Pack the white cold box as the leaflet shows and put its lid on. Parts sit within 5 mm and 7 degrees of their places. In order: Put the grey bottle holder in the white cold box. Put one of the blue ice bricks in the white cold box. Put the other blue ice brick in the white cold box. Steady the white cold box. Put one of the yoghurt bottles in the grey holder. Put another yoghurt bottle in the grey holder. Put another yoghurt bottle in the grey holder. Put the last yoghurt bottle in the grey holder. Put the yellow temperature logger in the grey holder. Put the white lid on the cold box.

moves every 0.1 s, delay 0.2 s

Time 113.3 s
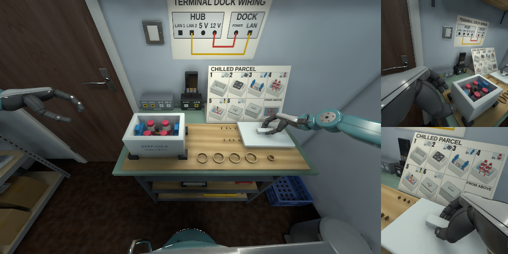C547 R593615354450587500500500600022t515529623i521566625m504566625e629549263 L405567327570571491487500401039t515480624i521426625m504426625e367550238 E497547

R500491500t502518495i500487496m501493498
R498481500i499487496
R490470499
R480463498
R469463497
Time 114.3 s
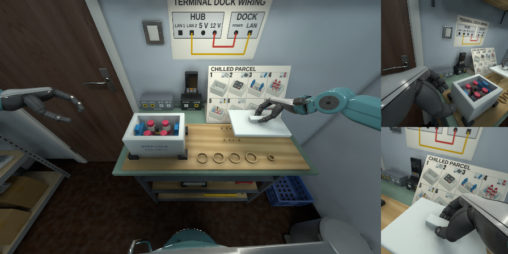C547 R573592352451587500500500600021t515529624i521565625m505565625e630542262 L405567327570571491487500401039t515480624i521426625m504426625e367550238 E497547

R449483495
R448484495
R447485496
R447487496
R447489495e474494531
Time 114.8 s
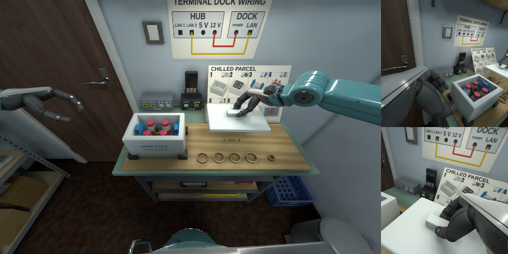C547 R545582349450587500500500600021t515529624i521565625m505565625e625538273 L405567327570571491487500401039t515480624i521426625m504426625e367550238 E497547

R447490495e471492531
R447490495
R447492495
R446493495
R446495495e456495527
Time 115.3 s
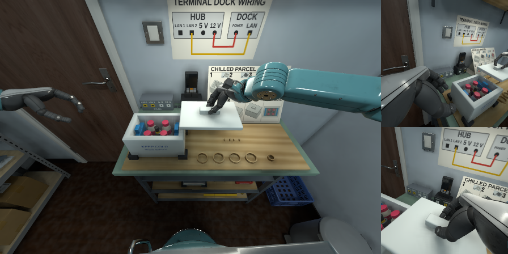C547 R517577347450587500500500600021t515529624i521565625m505565625e610536290 L405567327570571491487500401039t515480624i521426625m504426625e367550238 E497547

R446495495e454494524
R446497495e451497521
R446500495e451499517
R447502495e452499513
R453506496
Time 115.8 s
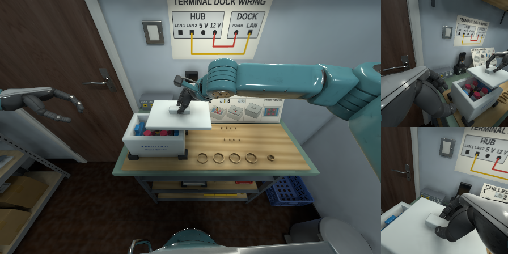C547 R487574344450587500500500600021t515529624i521565625m505565625e586533303 L405567327570571491487500401039t515480624i521426625m504426625e367550238 E497547

R460509496
R471512497
R482512498
R492510500
R497505500
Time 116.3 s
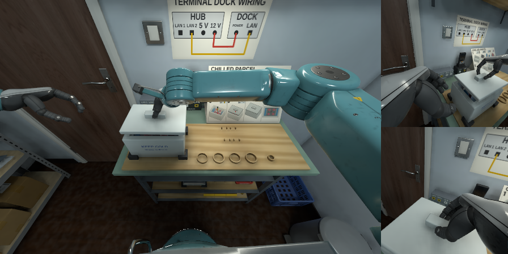C547 R466579342450587500500500600021t515529624i521565625m505565625e564536308 L405567327570571491487500401039t515480624i521426625m504426625e367550238 E497547

R500502500
R500501500
hold
Rt501518494i500488496
hold
